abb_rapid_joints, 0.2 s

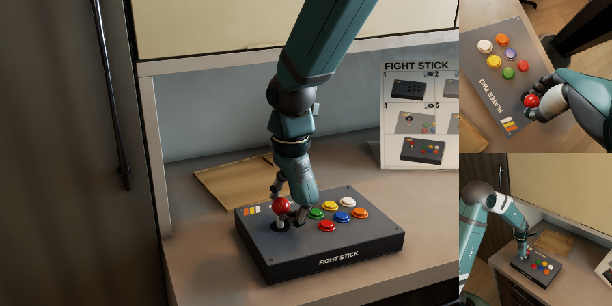R joints 10 35 110 35 171, 546 -95 103, 61 -1 -80, -80 1 -61, 28, tips 16 24 124, 24 67 125, 6 68 125. Torso joints 616. Camera 78 362 519, 73 -53 -42, -60 -80 -4
MoveAbsJ [10.0,34.8,110.2,34.7,171.1], vmax, fine, tool0;
g_MoveTo 28.2;
Set_thumb [15.7,24.2,124.1];
Set_index [24.3,67.2,125.3];
Set_middle [6.3,67.6,124.8];
Set_torso [615.8];

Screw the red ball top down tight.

MoveAbsJ [10.0,34.7,110.2,34.9,170.5], vmax, fine, tool0;
g_MoveTo 12.8;
Set_thumb [16.5,32.0,122.3];
Set_index [23.3,63.2,124.3];
Set_middle [6.2,64.9,123.9];
